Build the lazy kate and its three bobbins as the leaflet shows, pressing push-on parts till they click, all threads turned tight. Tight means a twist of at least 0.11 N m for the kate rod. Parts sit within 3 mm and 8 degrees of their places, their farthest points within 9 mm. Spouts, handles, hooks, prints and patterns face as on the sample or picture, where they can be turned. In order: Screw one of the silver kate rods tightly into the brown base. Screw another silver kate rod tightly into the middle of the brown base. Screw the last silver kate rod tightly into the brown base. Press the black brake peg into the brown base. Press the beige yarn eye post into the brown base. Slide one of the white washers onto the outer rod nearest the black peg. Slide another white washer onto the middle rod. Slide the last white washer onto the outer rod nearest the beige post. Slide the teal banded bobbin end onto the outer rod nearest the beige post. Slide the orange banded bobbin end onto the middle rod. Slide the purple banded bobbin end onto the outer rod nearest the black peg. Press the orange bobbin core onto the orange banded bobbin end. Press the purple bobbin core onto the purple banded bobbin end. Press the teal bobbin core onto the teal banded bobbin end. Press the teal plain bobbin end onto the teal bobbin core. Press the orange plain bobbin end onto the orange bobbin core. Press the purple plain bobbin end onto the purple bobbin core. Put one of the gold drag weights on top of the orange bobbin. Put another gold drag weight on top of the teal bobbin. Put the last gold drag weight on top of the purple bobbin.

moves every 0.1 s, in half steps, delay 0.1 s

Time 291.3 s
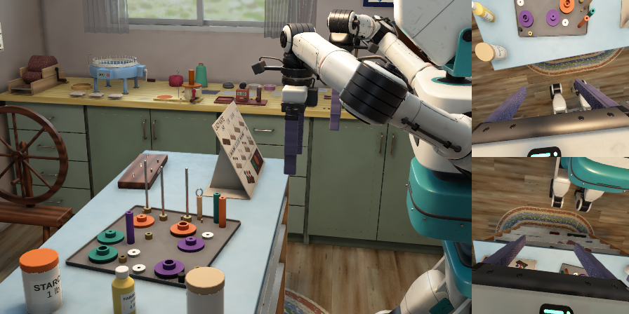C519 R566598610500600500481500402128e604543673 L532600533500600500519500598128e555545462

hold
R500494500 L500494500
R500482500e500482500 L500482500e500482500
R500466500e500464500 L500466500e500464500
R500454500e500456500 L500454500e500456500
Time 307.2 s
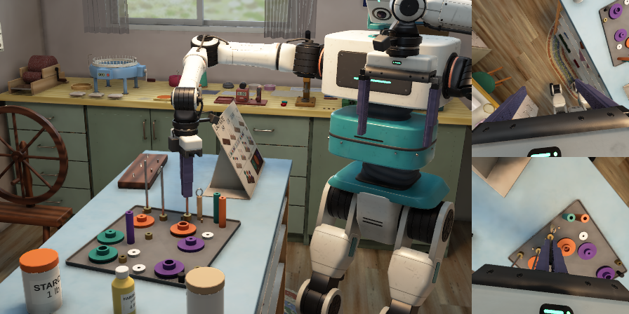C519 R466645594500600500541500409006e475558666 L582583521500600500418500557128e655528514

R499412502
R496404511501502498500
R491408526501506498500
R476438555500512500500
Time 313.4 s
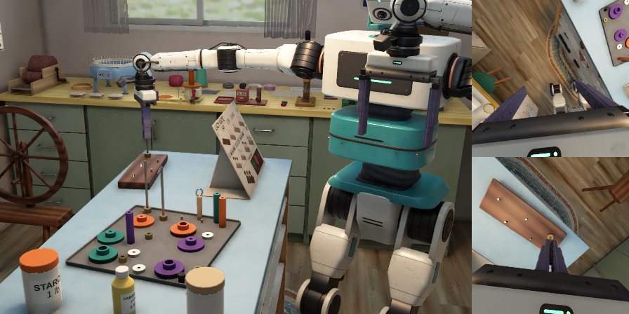C519 R419641714500600500468500595006e492568703 L582583521500600500418500557128e655528514

R500504500500606500500
R500504500500606500500
R500504500500608500500
R500504500500608500500e504508501
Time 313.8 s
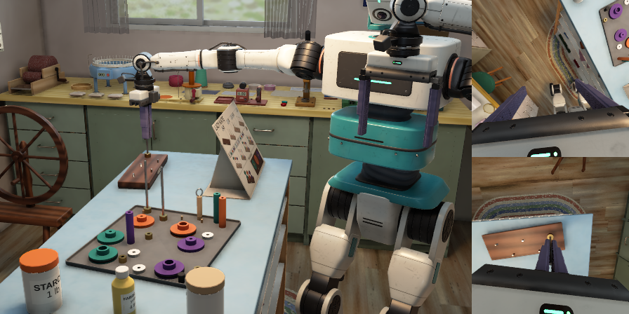C519 R419641714500600500546500589006e492569703 L582583521500600500418500557128e655528514

R500504500500606500500
R500504500500606500500
R500502500500606500500
R500502500500606500500
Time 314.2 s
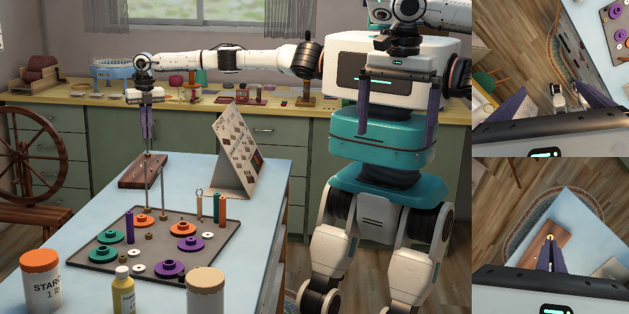C519 R419642714500600500596500527006e493569703 L582582521500600500418500557128e655528514

R500502500500606500500e502506501
R500502500501606498500
R500502500501606498500
R500502500501606498500
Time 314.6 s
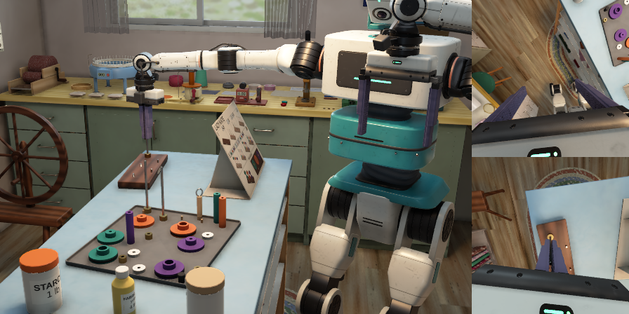C519 R418642714500600500586500449006e493569703 L582582521500600500418500557128e655528514

R500502500501604498500e503502499
R500504500500596500511
R500504500500560500500
R500504500501522498500
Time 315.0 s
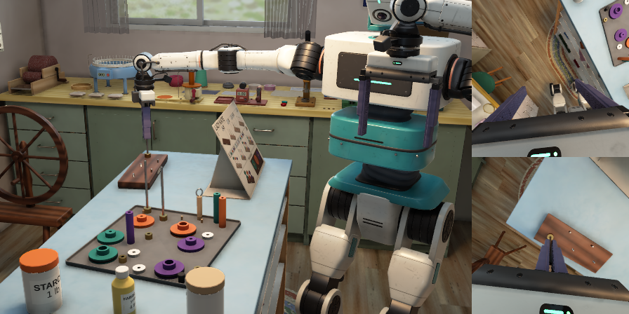C519 R418642714500600500525500403006e493570704 L582583521500600500418500557128e655528514

hold
hold
R501498498
R501498498500492500500
